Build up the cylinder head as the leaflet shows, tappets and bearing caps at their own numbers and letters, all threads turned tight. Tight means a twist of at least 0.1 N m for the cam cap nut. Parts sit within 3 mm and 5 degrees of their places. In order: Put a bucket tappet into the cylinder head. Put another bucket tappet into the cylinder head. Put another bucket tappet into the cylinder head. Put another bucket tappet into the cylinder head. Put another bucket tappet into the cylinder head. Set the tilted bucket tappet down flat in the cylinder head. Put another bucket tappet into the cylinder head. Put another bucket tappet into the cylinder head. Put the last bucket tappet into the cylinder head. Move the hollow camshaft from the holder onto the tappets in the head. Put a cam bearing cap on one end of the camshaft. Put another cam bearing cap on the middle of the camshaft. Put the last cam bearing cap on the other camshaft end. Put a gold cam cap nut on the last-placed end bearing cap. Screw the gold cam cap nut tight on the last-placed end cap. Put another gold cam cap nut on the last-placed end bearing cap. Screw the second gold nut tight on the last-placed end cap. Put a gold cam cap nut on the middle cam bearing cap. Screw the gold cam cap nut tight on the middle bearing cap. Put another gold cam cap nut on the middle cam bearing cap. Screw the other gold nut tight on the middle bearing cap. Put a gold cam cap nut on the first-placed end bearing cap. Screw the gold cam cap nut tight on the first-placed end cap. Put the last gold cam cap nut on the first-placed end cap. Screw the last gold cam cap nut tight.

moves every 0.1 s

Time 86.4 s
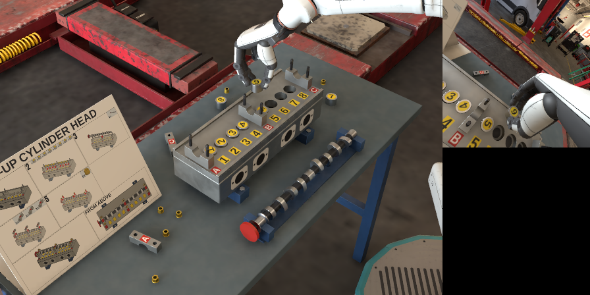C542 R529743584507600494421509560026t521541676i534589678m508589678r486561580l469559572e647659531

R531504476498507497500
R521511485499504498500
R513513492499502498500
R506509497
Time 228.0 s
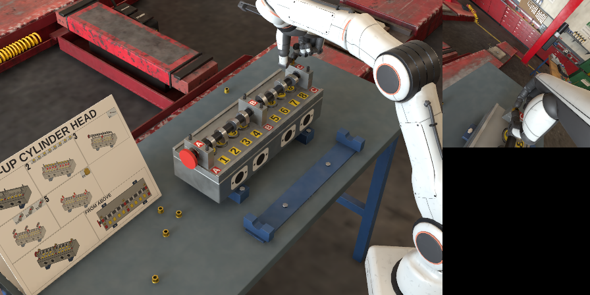C542 R556743605499600500564500577000t525551654i526581656m509562605r486557593l470556584e594668489

Rt501513494i502488493m500500495r500500496l501501496
Rt501512495i502488494m500500495r500500496l501501496
Rt501507497i501492496m500500496r500500496
Rt501506498i501493497m500500496r500501496l501501497
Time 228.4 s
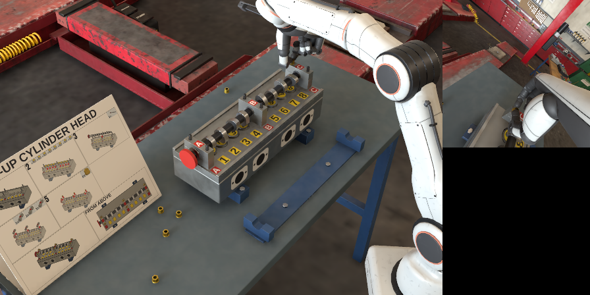C542 R556743605499600500564500577000t525552654i526581657m509562598r486557587l470557578e594668489

Rm500500496r500501496l500501497
Rm500500496r500501496l500501497
Rm500500496r500501496l500501497
R501499499500503500500
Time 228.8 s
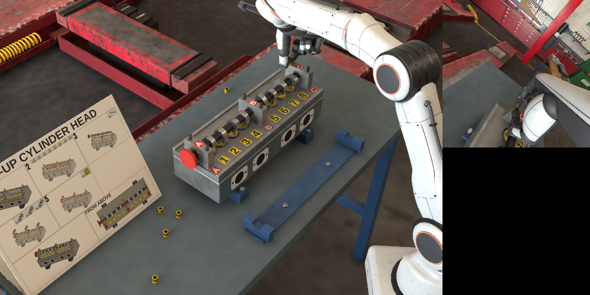C542 R556743605499600500564500577000t525552654i526581657m509562593r486558583l469558575e594668489

R501499499500508500500m500501497r500502498l500501498
R500500499500512499500
R500500498500513499500m500502498r499502498
R500500498500513500500t501508496i502492495
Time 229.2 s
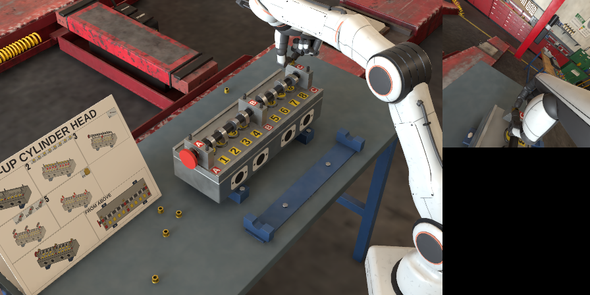C542 R556743605500600500575500566000t525551655i526581657m509563589r486560580l469559573e591671492

R501500498499513500500t501509496i502490495
R500500499499513500500t501511495i502489494
R500500499500513500500t501512494i502487493
R501500498500512500500t502514493i503486492
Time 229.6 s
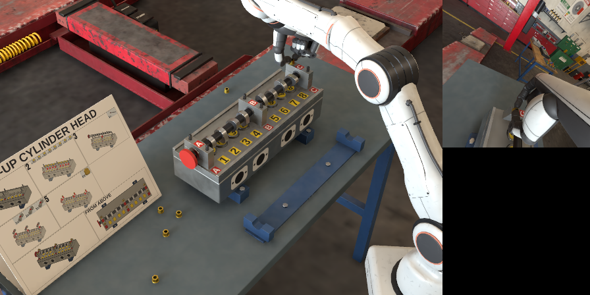C542 R556743605500600500586500550000t524552654i526581657m509564589r486561580l469559572e587677497

R501499498500513500500t503515493i503485492
R500499498500513500500
R500500499500513500500
R501500499499513500500
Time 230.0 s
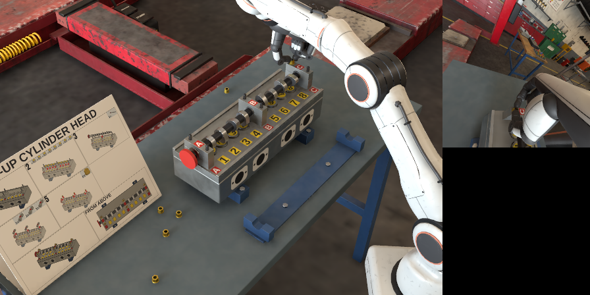C542 R556743605499600500595500533000t523552655i527581657m509564589r486561580l469559572e583683502

R501499499499512500500
R501500499500510500500
hold
hold
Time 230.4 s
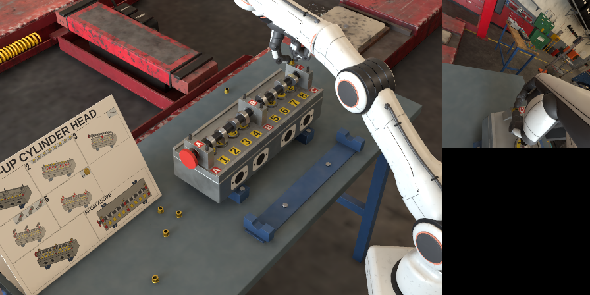C542 R556743605499600500598501519000t523552655i527581657m509564589r486561580l469559572e581690507

hold
R501499498499504499500
R501499498500508499500
R501499499500509500500
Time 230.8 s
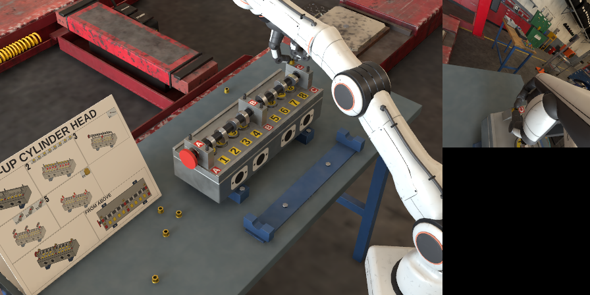C542 R556743605500600500599500513000t523552655i527580657m509564589r485561580l469559572e579695509

R501500499500508500500
R500500499500505500500t505514493i501488493r500501499
Rt506515492i502487492
hold
